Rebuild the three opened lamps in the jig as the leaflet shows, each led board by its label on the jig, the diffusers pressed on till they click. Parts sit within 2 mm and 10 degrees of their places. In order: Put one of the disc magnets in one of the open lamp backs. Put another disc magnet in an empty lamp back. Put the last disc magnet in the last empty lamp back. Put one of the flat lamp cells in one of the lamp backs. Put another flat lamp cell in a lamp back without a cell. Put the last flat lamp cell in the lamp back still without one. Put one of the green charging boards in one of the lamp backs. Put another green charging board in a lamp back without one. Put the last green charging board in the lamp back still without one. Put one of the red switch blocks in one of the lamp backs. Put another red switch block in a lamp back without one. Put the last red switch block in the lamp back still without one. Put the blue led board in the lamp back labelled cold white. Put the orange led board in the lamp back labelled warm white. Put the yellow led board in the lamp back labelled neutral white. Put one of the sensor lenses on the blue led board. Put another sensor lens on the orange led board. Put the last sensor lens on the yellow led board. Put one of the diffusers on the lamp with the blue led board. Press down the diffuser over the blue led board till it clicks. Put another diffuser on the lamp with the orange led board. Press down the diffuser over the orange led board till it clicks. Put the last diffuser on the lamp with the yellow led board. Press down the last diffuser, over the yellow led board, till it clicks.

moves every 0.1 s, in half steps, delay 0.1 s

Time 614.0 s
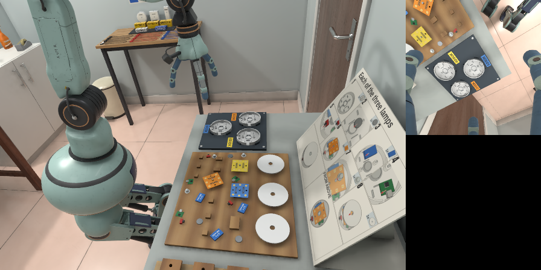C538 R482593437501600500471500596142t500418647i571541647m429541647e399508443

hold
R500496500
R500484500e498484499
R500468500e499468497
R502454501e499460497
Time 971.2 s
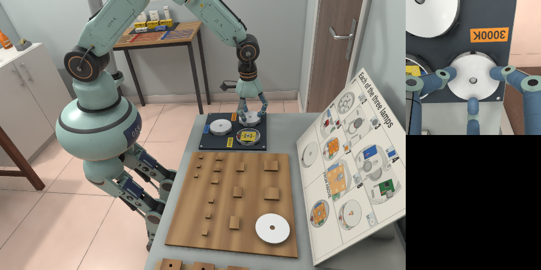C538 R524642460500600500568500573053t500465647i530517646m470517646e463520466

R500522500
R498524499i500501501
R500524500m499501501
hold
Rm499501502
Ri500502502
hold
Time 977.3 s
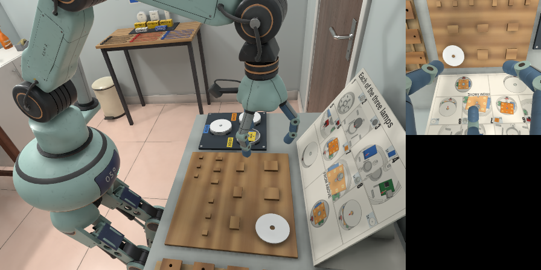C538 R519592362500600500568500574091t500446647i546527647m453527647e441509394

hold
hold
hold
R501496492500506500500
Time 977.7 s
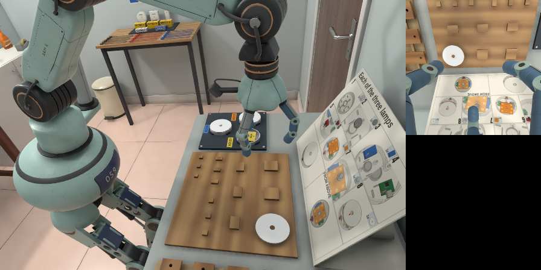C538 R519592363500600500568500574091t500446647i546527647m453527647e441509394

R502502484500512500500
R503540469500524500500
R506584457500538500500
R507606453500546500500
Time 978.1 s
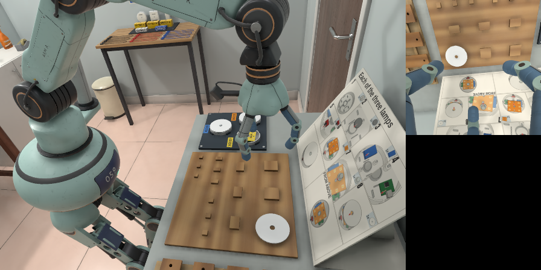C538 R519595359500600500575500566091t500446647i546527647m453527647e442511392

R506608455500546500500
R504610455498546499500
R506610455498546499500
R503602463499540497500
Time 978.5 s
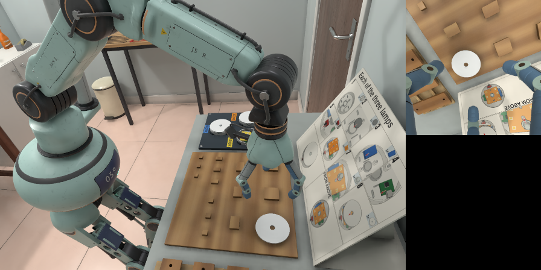C538 R521618349499600500593500537091t500446647i546527647m453527647e449523384

R503590471499530497500
R501570485500516500500
R500550496
R500526500
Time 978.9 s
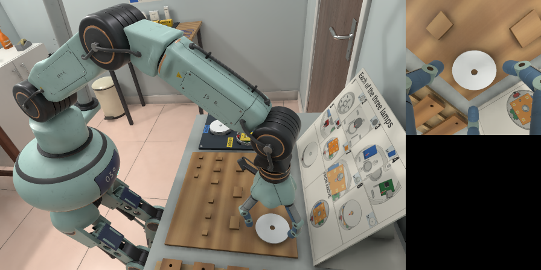C538 R521638343499600501599501515092t500446647i546527647m453527647e455535379

hold
hold
R500500500
hold
R502504501
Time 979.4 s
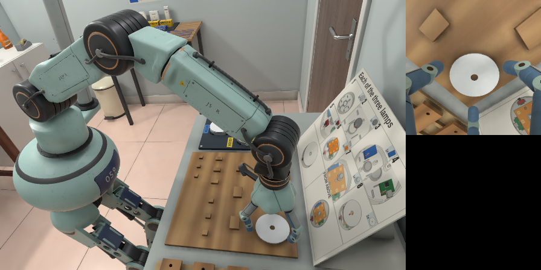C538 R522642343500600500599500515092t500446647i546527647m453527647e455537379

R502510501498500499500
R501512503
R501510503
R500510500
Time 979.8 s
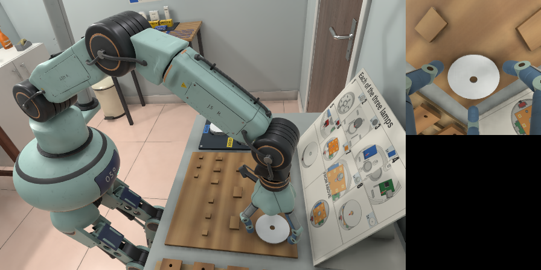C538 R522644343500600500599500515092t500446647i546527647m453527647e456538379

R500510500
R500510500
R500510500
R500508500
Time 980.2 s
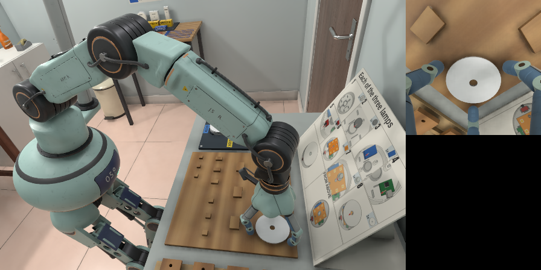C538 R522646343500600500599500515092t500446647i546527647m453527647e456539378

R500506500
R500506500
R500506500
R500506500
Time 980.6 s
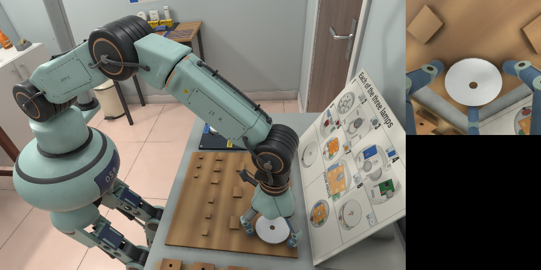C538 R522647343500600500599500515091t500446647i546527647m453527647e457540378

hold
R500500500
R500500500500500500500
hold
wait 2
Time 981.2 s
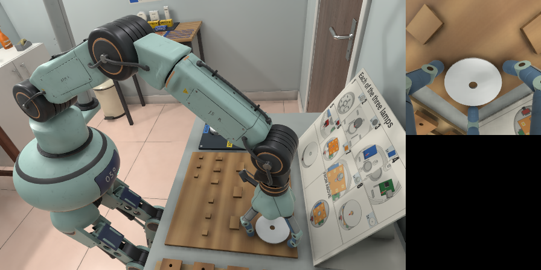C538 R522647343501600500599499515092t500446647i547527647m453527647e457540378

hold
Rt500505500i496498500m504498500
hold
Rm504498500
Rt500505500i496497500m504498500
Rt500505500i496497500m504498500
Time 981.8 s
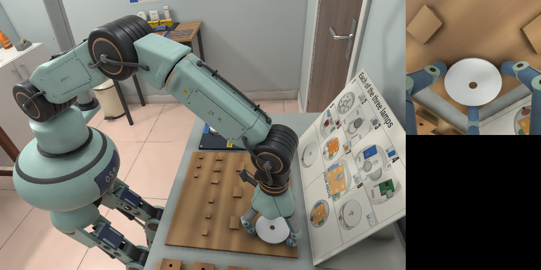C538 R522647343501600500599499515085t500451647i544525647m456525647e457540378

Rt500505500i496497500m504498500
Rt500505500i496498500m504498500
Rt500500499i499500500m500500499
R500502500t500504499i494497499m505497499
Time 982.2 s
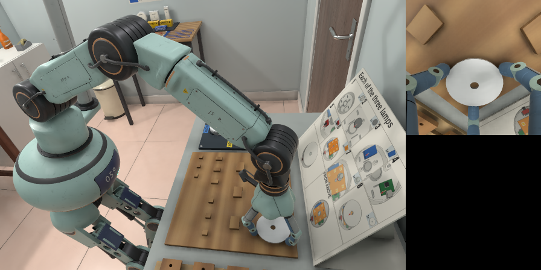C538 R522647343501600500599499515077t500455647i541524647m459524647e457540378

Rt500508498i489494498m511493498
Rt500513498i484491497m516491497
R500502500t500512498
hold
Rm514491498
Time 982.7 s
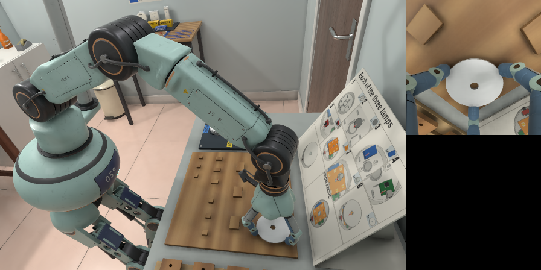C538 R522647343501600500599499515075t500456646i540523646m460524646e457540378

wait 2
R500500500
R500494500
R500486500
R500478500
R500460504
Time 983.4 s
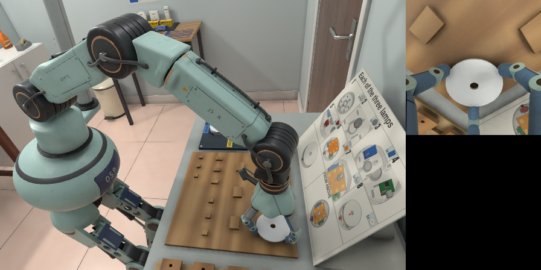C538 R522645343500600500599500515075t500456646i539523646m460524646e456539378

R501444513500496500500
R500450551500488500500
R499464592500478500500
R497480614499474502500
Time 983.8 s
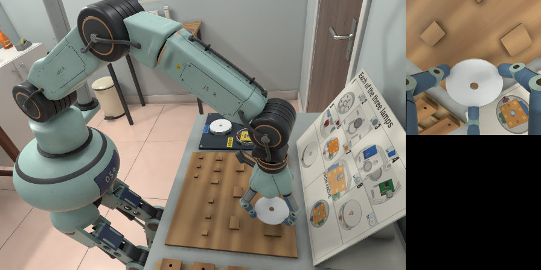C538 R522635351501600499598499521075t500456646i539523646m460524646e454531382

R496490623501474503500
R495496625502474501500
R498498623502472501500
R498498623501472503500i487492497m514490497
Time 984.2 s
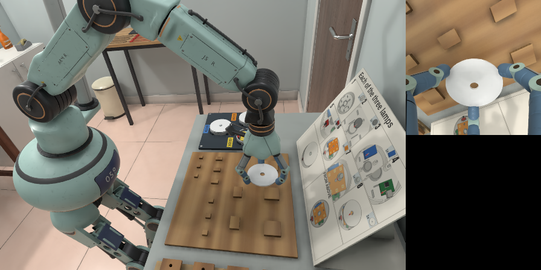C538 R521633378501600499591500540075t500456646i539523646m460524646e452522395

R496498623502474501500
R495498625500474500500
R496496623500474500500
R498498623502472501500
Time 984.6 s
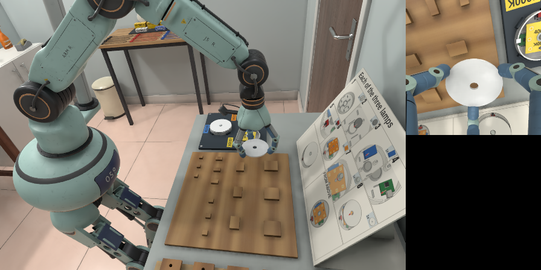C538 R520633405500600499581500558075t500456646i539523646m459523646e452518408

R497504619502474501500
R496518606502482501500
R496532584502490501500
R499542547
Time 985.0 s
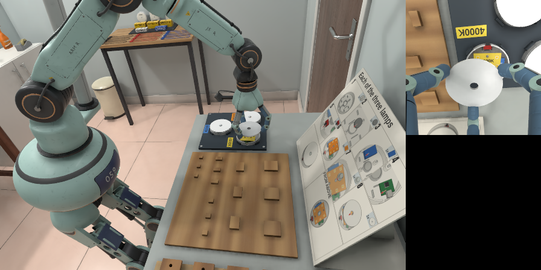C538 R519635429500600499571501571075t500456646i539523646m459523646e452518420

R501544515
R500526500
hold
hold
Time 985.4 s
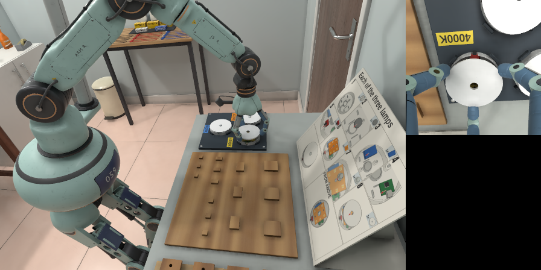C538 R519642433500600500570500571075t500456646i539523646m459523646e455523423

R500500500
R500504500
R499506502
R499506502
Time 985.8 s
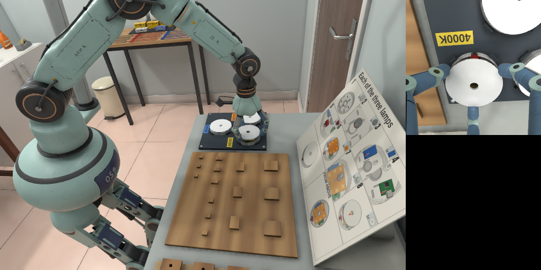C538 R519643433500600500570500571075t500456646i539523646m459523646e455523423

R500508500
R500508500
R500506500
R500506500
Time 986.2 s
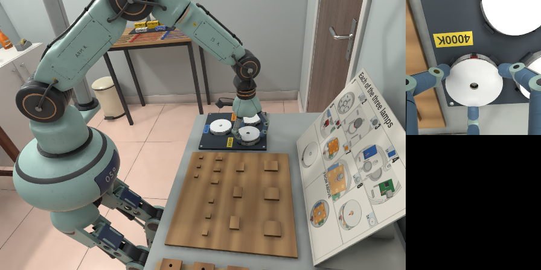C538 R519644433500600500570500571075t500456646i539523646m459523646e456524423

R500506500
R500504500
R500504500
R500506500
R500500500
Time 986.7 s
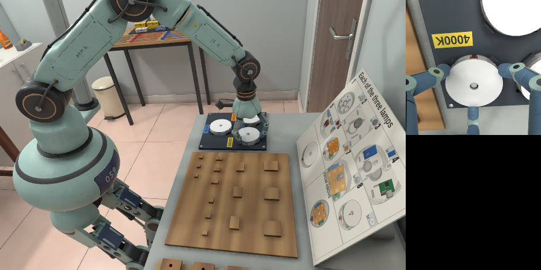C538 R519645433500600500570500571074t500456646i539523646m459523646e456524423

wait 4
Ri488491498
Rt500511498m514491497
Rt500505499i494496499m507496499
Rt500499500i500501500m499500500
Rt500498500i502502500m498501500
Rt500496500i503502500m496502500
Ri503502500
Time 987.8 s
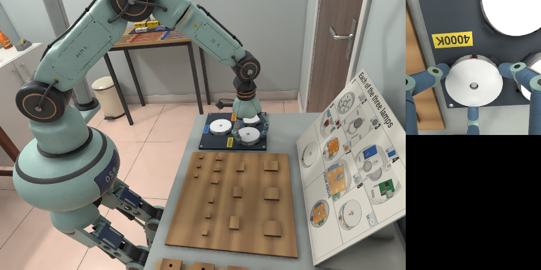C538 R519645433500600500570500571078t500454646i541524646m458524646e456524423

Rt500496500
Rm500500501
Rm501500500
R500496500m501500500
R500490500t500501501i499499501
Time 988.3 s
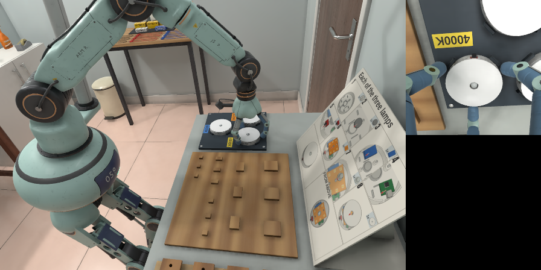C538 R519645433500600500570500571085t500450646i543525646m456525647e456524423

R500484500t500512500i490494500m510494500
R502480501i490494500
R502484501t500512500i490494500m510494500
Rt500502500i497498500m503499500
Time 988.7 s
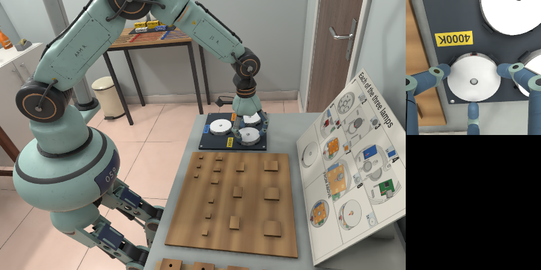C538 R519642433500600500570500571069t500459647i537521646m463521647e455523423

Rt500506499i493496499m507496499
Rt500503499i498499499m503498499
Rt500507498i493496498m508495498
Rt500501500i498499500m502499500
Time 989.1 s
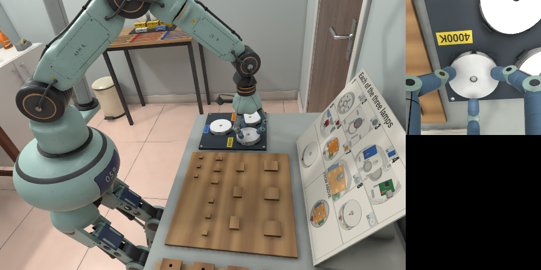C538 R519641433500600500570500571054t500465646i530517646m469518646e455522423

Rt500498501i501500501m499501501
R500504500
R500508500t500498501i502501501m498501501
R500510500
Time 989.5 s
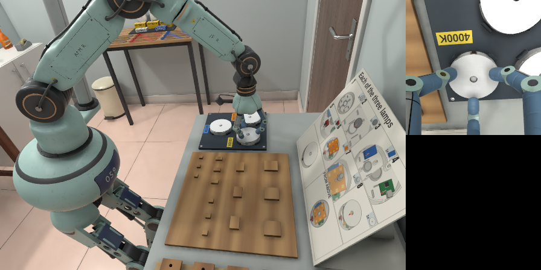C538 R519641433500600500570500571052t500465646i529517646m470517646e455522423

R500510500
R500510500
R500512500
R500516500
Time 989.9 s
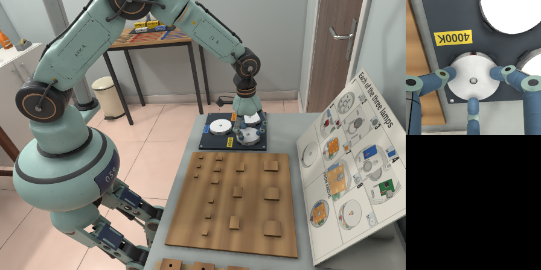C538 R520642433500600500570500571054t500465647i530517646m470517646e455523423

R498520499i500501501
R498522499t500501500
R498524499i500502501
R500524500m499501501
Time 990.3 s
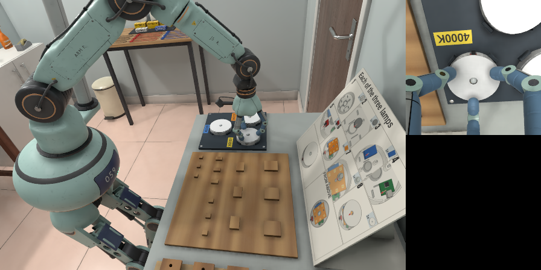C538 R520643433501600500570500571054t500465647i530517646m470517646e456523423

hold
hold
R498510499
R498496499t500496500i505505501m494504501
R500486500t500494500i506505501
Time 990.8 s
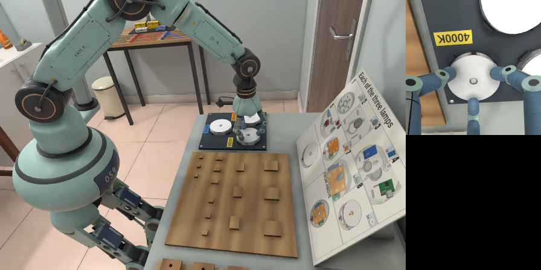C538 R519643433500600500570500571054t500465646i530517646m470518646e456523423

R500476500t500495500m494503501
R499464502t500498500i502500500m499500500
R499452502t500494500i505501500m496502500
R500436500t500483500i514507499m486508499
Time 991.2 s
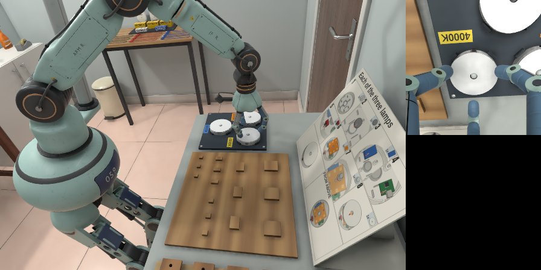C538 R519638433500600500570500571066t500460647i535522647m464521647e454520423

R500426500t500481500i516509499m484509499
R500416500
R502412501m494503500
R502420501i502501500
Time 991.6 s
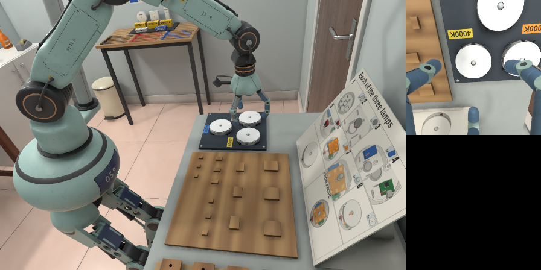C538 R519622433500600500570500571100t500441647i550529646m450529646e447513422

R500432500
R500452500
R500470500
hold
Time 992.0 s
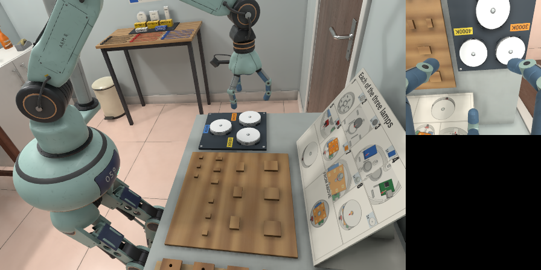C538 R519607434500600500570500571104t500440647i552530646m448530647e442507421

hold
R500500500
hold
hold
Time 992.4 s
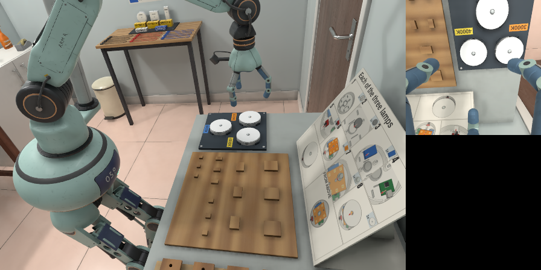C538 R519605434500600500570500571104t500440647i552530646m448530647e442507421

hold
hold
hold
hold
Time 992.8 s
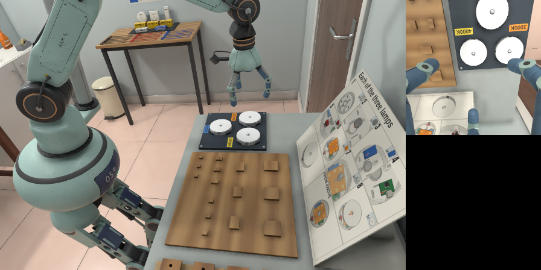C538 R519605434500600500570500571104t500440647i552530646m448530647e442507421

hold
hold
hold
hold
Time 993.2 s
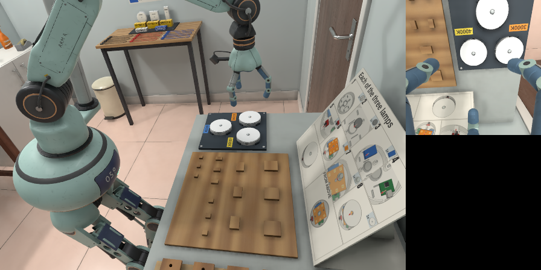C538 R519605434500600500570500571104t500440647i552530646m448530647e442507421

done
